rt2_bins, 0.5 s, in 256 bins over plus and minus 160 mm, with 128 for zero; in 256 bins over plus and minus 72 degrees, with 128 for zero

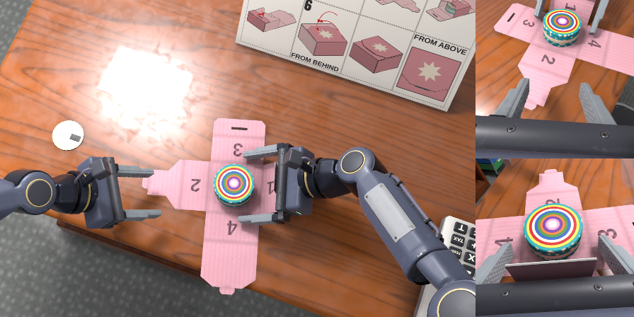R 509 -65 16, -12 81 -57, 99 15 0, 110. L 448 99 53, 33 -70 -64, -91 -42 -1, 64. Base. Camera 139 -130 1294, 31 7 -95, 22 -97 0

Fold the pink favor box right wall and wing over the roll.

0 128 128 128 128 128 128 1 153 134 108 128 129 102 107 128 128 128
